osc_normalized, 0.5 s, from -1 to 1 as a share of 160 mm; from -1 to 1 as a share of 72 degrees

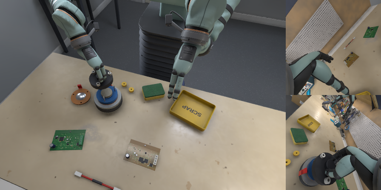R 529 -164 916, 0 0 -100, 59 81 0, 25, tips 13 21 104, 18 59 105, 4 57 105. L 548 108 1005, 0 0 -100, -100 1 0, 81, tips 13 10 103, 18 -89 104, 3 -90 105. Base. Camera 851 103 1353, -54 -17 -82, -32 95 2

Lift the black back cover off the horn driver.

[-0.337, -0.480, 0.020, 0.000, 0.000, 0.000, 0.76, 0.000, 0.000, 0.000, 0.000, 0.000, 0.000, 0.000, 0.000, 0.000, -0.015, -0.580, -0.286, -0.003, -0.008, -0.097, -1.00, 0.000, 0.000, 0.000, 0.000, 0.000, 0.000, 0.000, 0.000, 0.000, 0.000, 0.000, 0.000]
